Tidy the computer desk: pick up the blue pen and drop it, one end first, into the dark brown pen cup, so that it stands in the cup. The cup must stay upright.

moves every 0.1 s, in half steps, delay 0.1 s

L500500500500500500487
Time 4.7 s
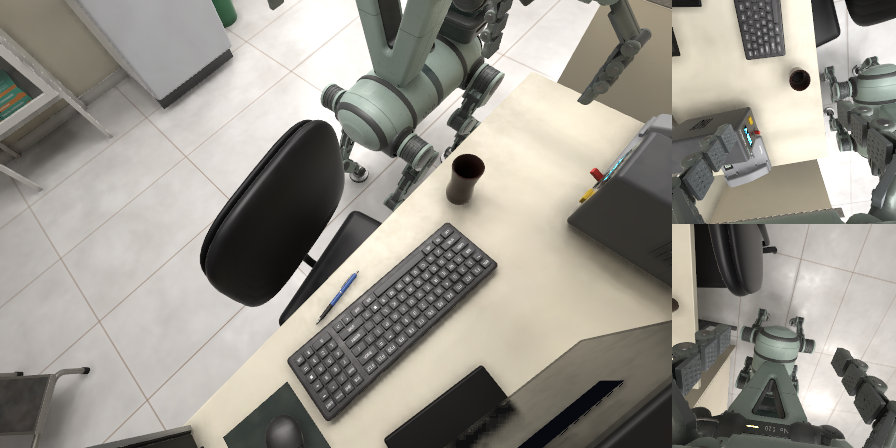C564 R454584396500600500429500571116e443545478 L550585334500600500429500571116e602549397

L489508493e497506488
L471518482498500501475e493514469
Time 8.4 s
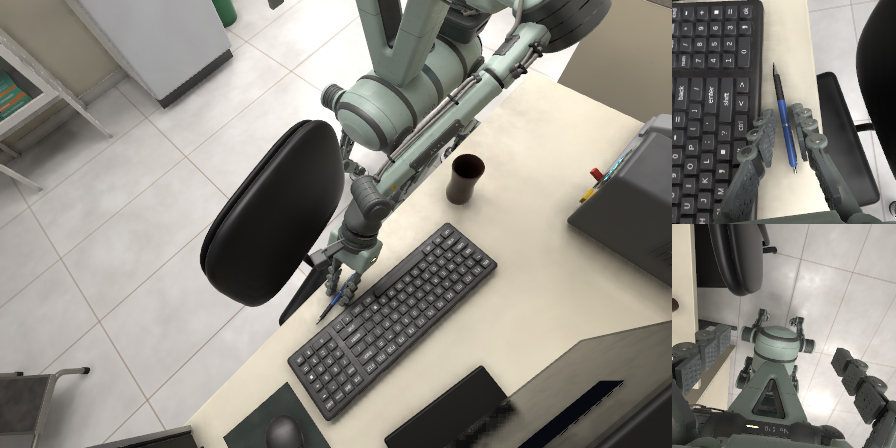C564 R454584396500600500429500571116e443545478 L478672290468586461423500564022e560579355

hold
hold
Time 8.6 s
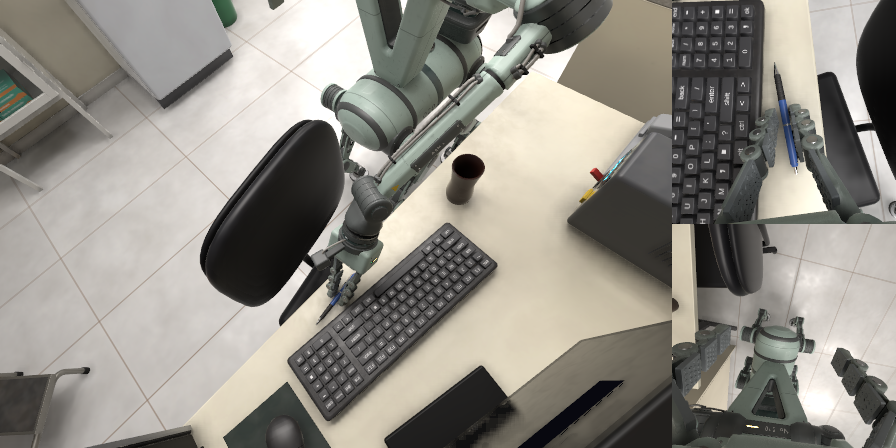C564 R454584396500600500429500571116e443545478 L478672290468586461423500563011e560579355

hold
hold
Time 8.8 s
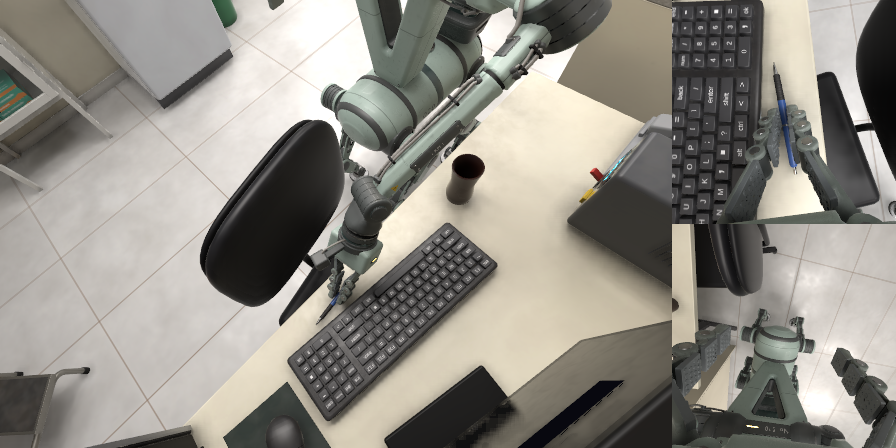C564 R454584396500600500429500571116e443545478 L478672290468586461423500563009e560579355

hold
L507484500501500497500
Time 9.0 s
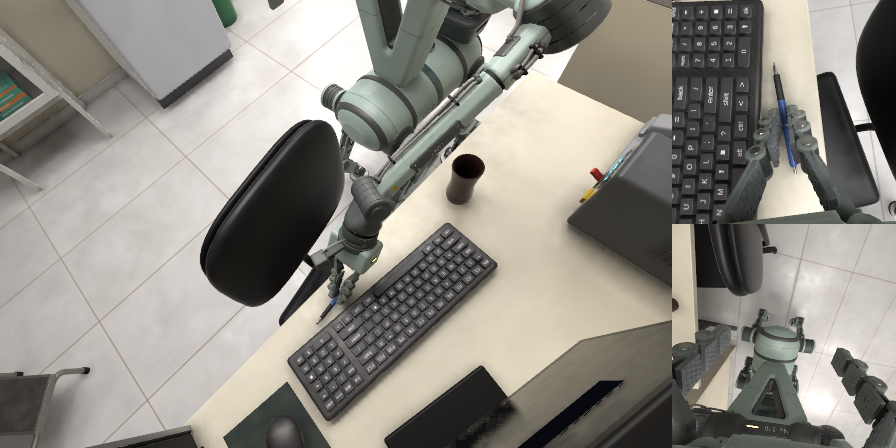C564 R454584396500600500429500571116e443545478 L478672290468586461423500563008e560579355

L515464498501502495500
L521448499502510487500
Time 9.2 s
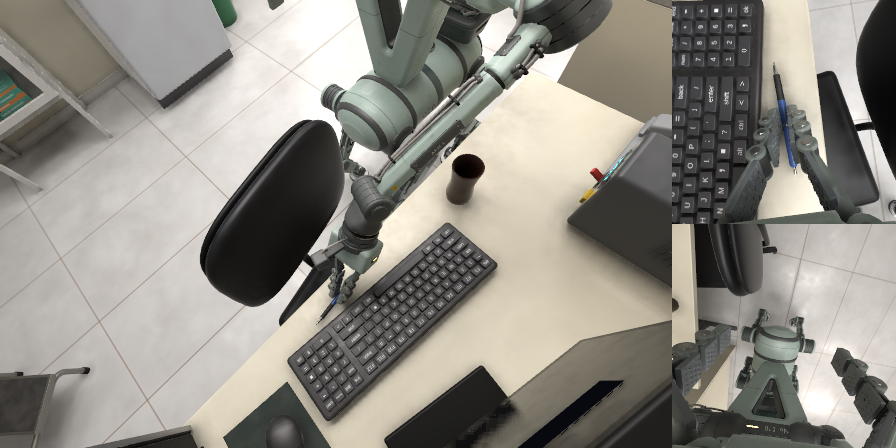C564 R454585396500600500429500571116e443545478 L479671290469587461423500563008e561578355

L525446503501516478500
L524450509502520473500
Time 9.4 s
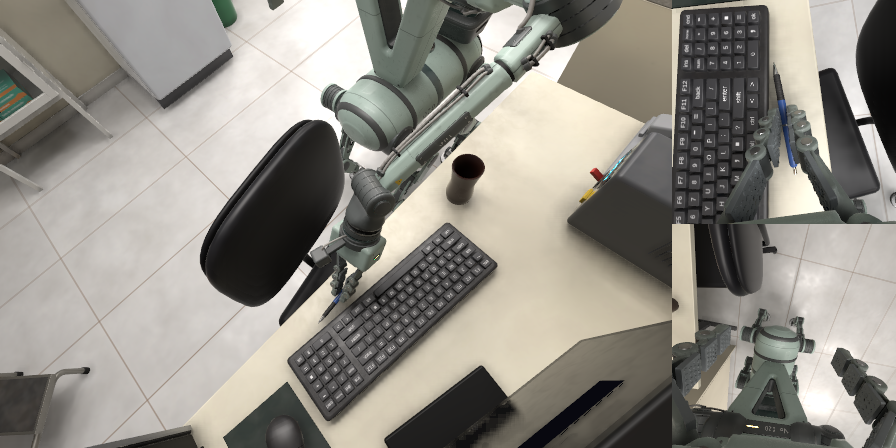C564 R454584396500600500429500571116e443545478 L481666290471588463425503566008e563577356

L526456512503522470500
L525458515500522469500e495486508
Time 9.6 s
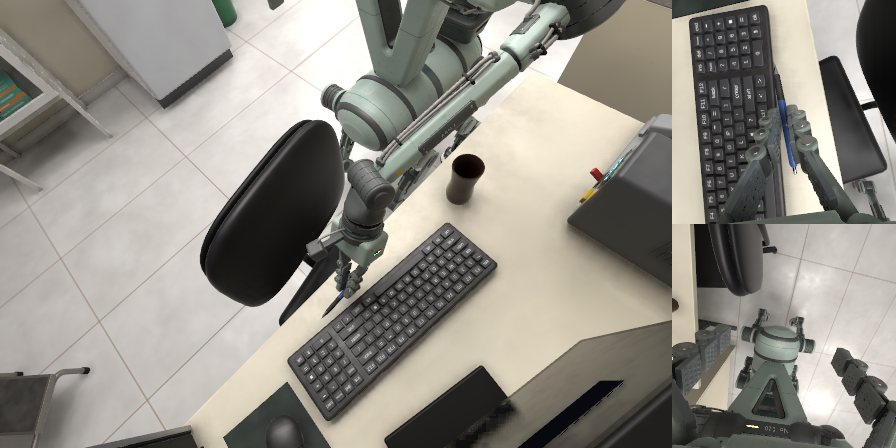C564 R454584396500600500429500571116e443545478 L484660291477591466431510572008e564575357

L527460519500522469500e500488507
L531460521503522470500e501490506
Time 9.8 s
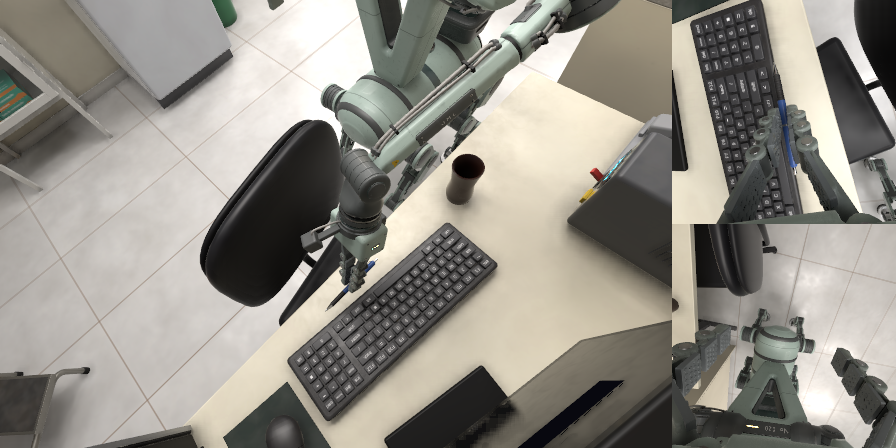C564 R454584396500600500429500571116e443545478 L487655293485593468439517577008e564573358

L533460524503522470500e505494504
L533464527503522470500e503492505
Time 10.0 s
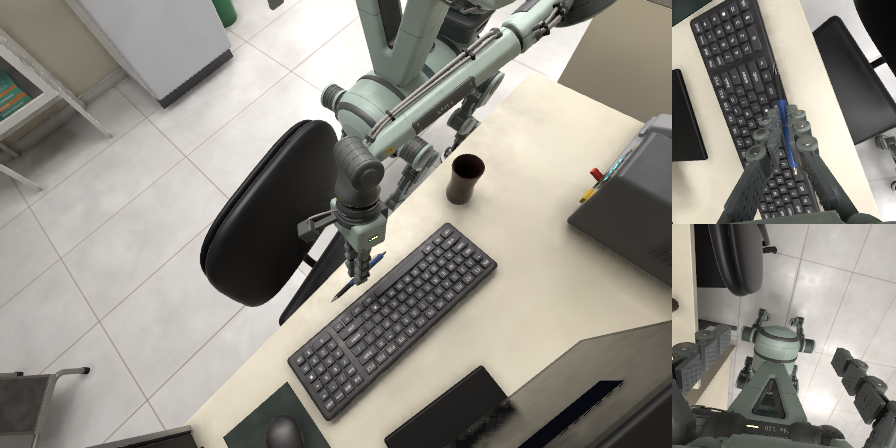C564 R454584396500600500429500571116e443545478 L490651295493595469448523582008e564572359

L534466529502520468500e503492505
L535466531500520469500e505492504
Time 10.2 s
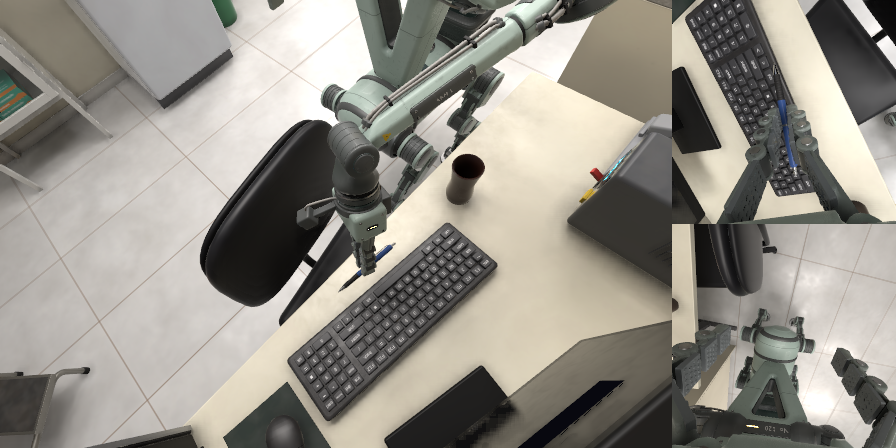C564 R454584396500600500429500571116e443545478 L494646298501596470458527587008e565571359

L537466534501522471500e505486509
L536468537503522470500e506486510
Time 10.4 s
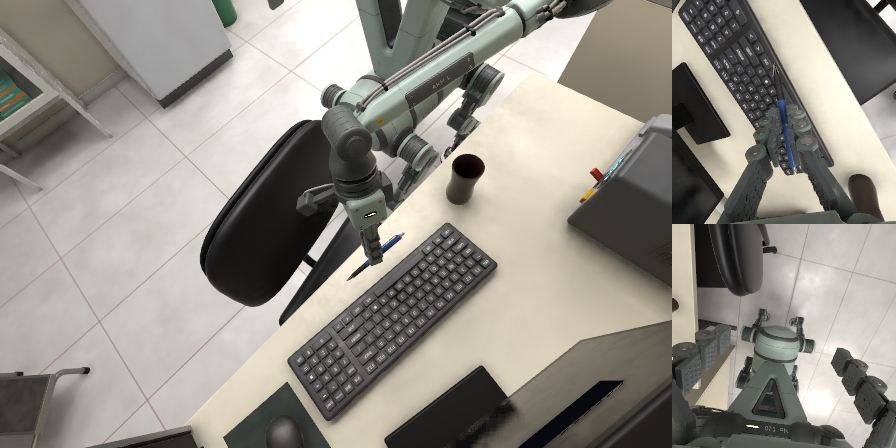C564 R454584396500600500429500571116e443545478 L498643302510595470469532590008e566570360

L536470537502522468500e508496505
L537472538502522468500e508494505
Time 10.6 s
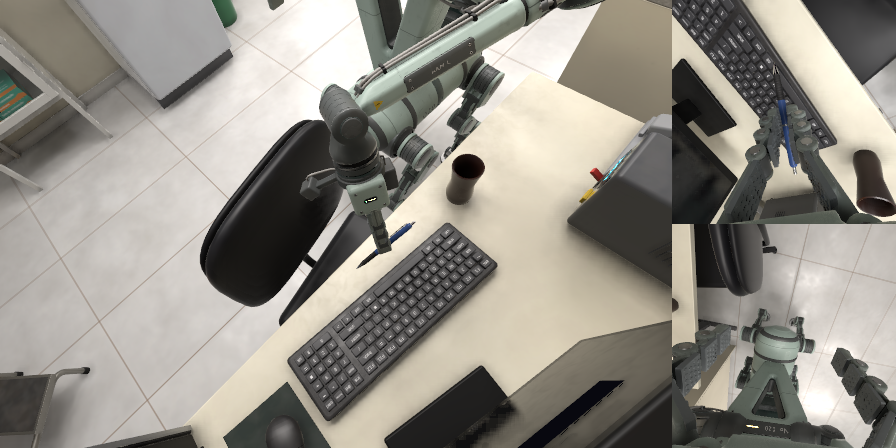C564 R454584396500600500429500571116e443545478 L502639306518594470480534592008e567569361

L540474539503520470500
L538474540503520470500
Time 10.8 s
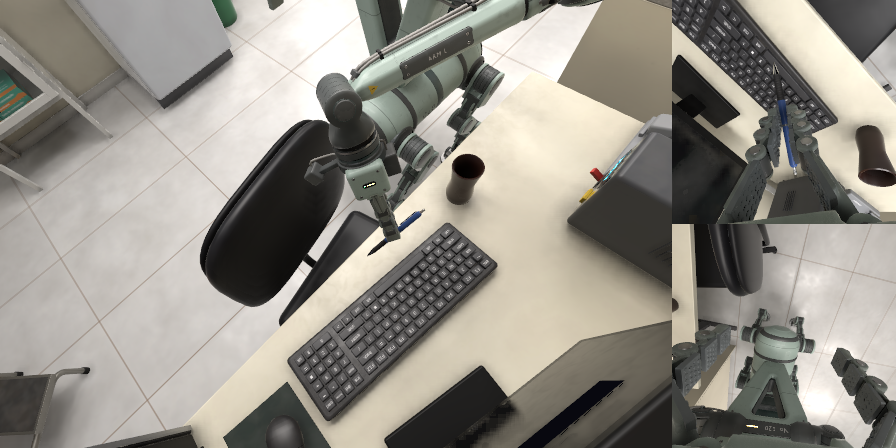C564 R454584396500600500429500571116e443545478 L506636310526591468493535593008e568568361

L538476540503522470500
L539478542503522470500
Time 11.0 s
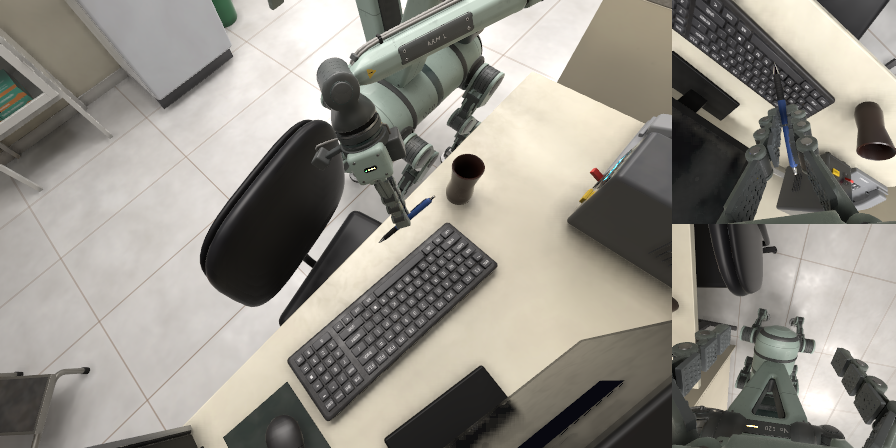C564 R454584396500600500429500571116e443545478 L510633314533588466504534594008e569566363

L539480542502520468500
L537482543502520468500
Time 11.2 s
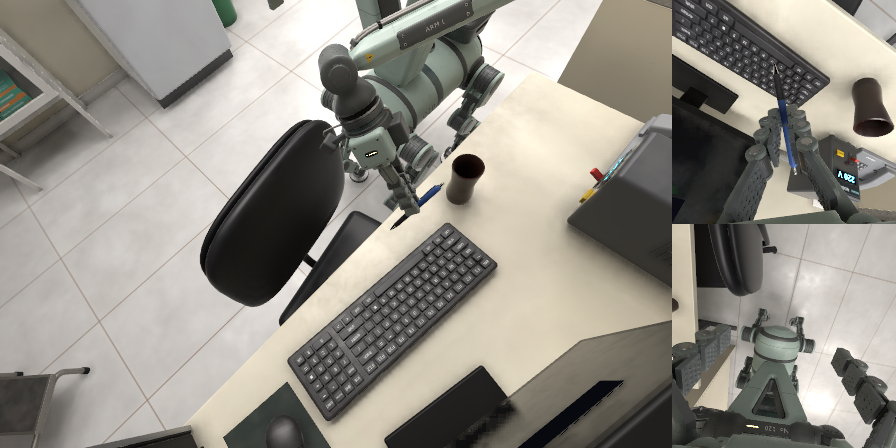C564 R454584396500600500429500571116e443545478 L515630319540584464516532593008e571564365

L537484543503520470500
L538484540503522470500
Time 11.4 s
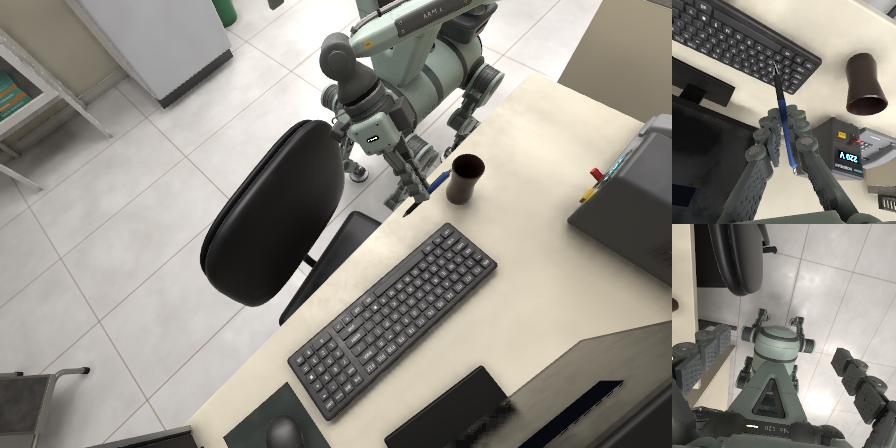C564 R454584396500600500429500571116e443545478 L519628324547579461527529592008e571562367

L538486540503522470500
L536488541503520470500
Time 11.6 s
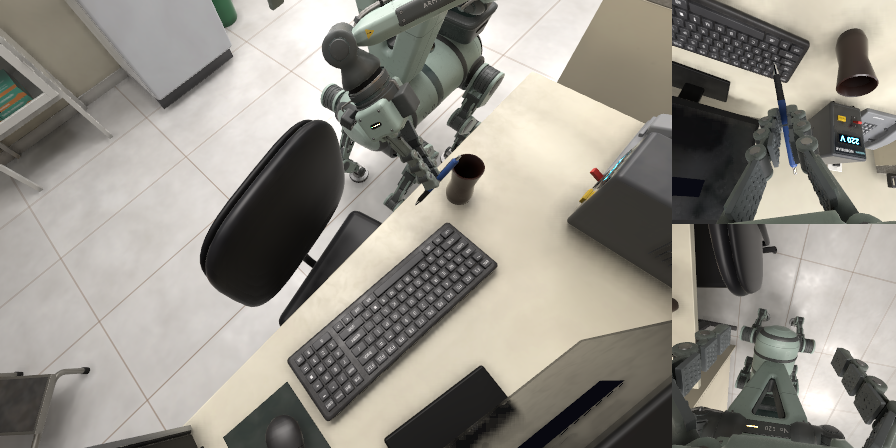C564 R454584396500600500429500571116e443545478 L523626328552574457538525589008e573560369

L535492539503520470500
L536494537503520470500e501478521
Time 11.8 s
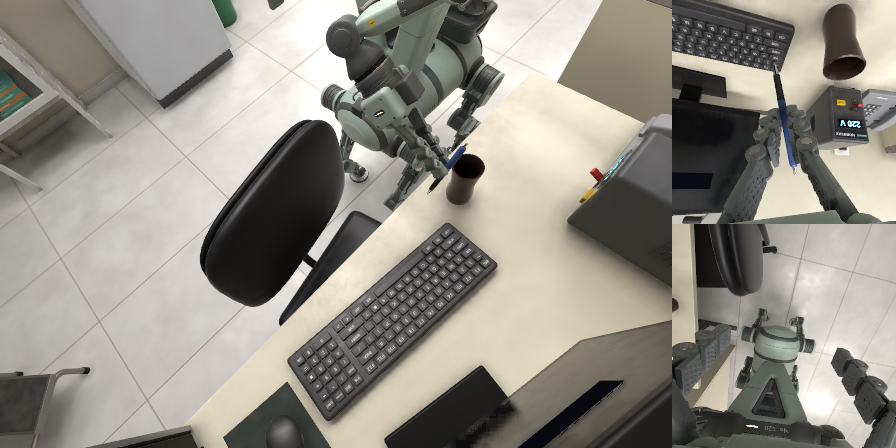C564 R454584396500600500429500571116e443545478 L527625333556568453548519586008e574558371

L536494537501520471500
L534496538502520473500
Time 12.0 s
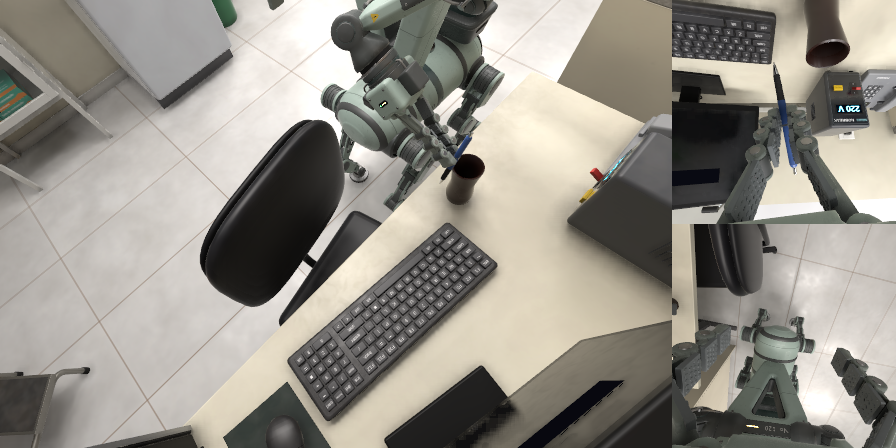C564 R454584396500600500429500571116e443545478 L531624337560562449557513581008e574556373

L535500535502518476500
L534504533501510483500
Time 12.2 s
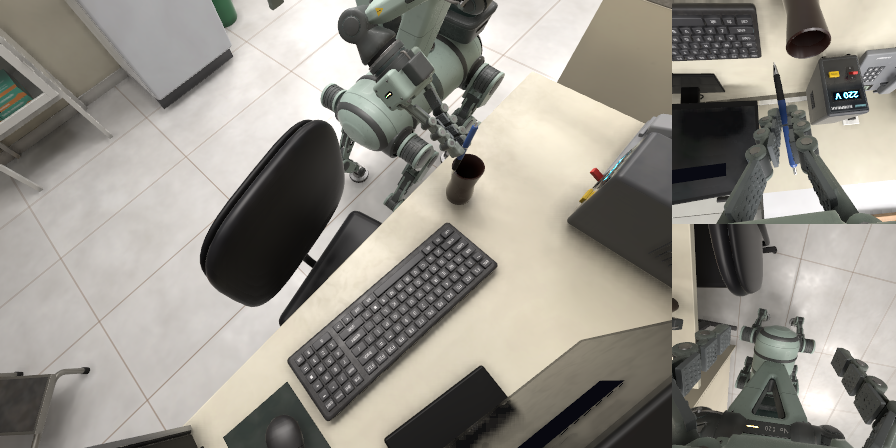C564 R454584396500600500429500571116e443545478 L535624341561556444564506576008e575554375

L530506531502504492500
L519504519
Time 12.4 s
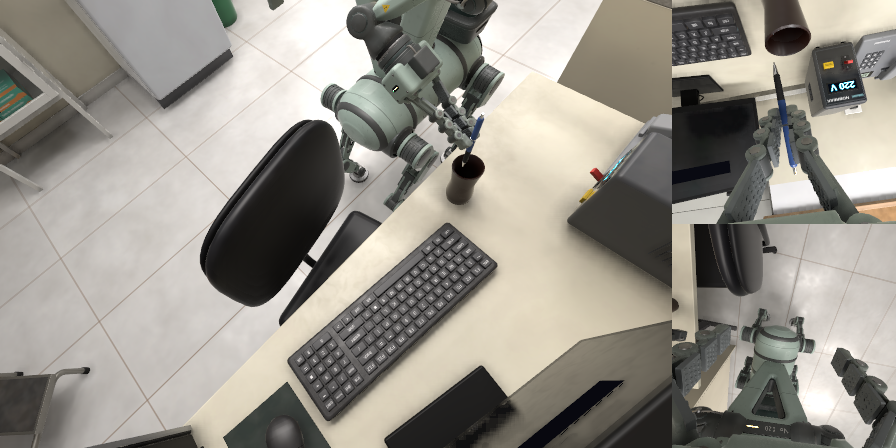C564 R454584396500600500429500571116e443545478 L539624345562551441568501573008e576553376

L506502506
hold
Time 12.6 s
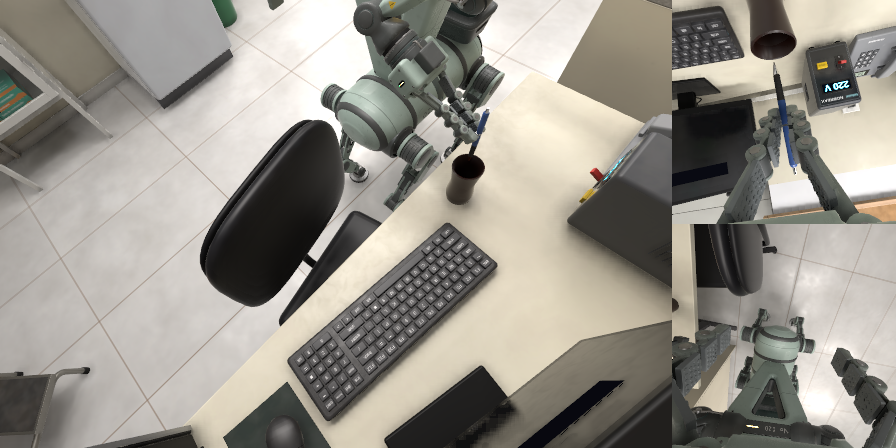C564 R454584396500600500429500571116e443545478 L541624347562551441569500572008e578553376

hold
L502522499
